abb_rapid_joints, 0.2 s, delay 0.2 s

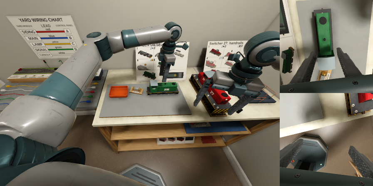R joints 99 44 -84 124 -78 97 -99, 486 -194 192, 0 0 -100, 0 -100 0, 128. L joints 94 18 -86 80 93 -96 -2, 674 60 158, -1 0 -100, -90 -44 1, 58. Torso joints 639. Camera 132 25 564, 64 23 -73, 33 -94 0
T_ROB_R: MoveAbsJ [98.9,44.3,-83.9,123.9,-77.9,96.6,-99.4], vmax, fine, tool0;
T_ROB_R: g_MoveTo 128.0;
T_ROB_L: MoveAbsJ [93.9,18.2,-86.0,80.0,93.2,-95.8,-1.7], vmax, fine, tool0;
T_ROB_L: g_MoveTo 58.0;
Set_torso [638.7];

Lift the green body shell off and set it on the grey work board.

T_ROB_R: MoveAbsJ [98.9,44.4,-83.9,123.9,-77.9,96.6,-99.5], vmax, fine, tool0;
T_ROB_L: MoveAbsJ [93.2,16.7,-86.5,78.4,91.6,-94.9,-5.1], vmax, fine, tool0;
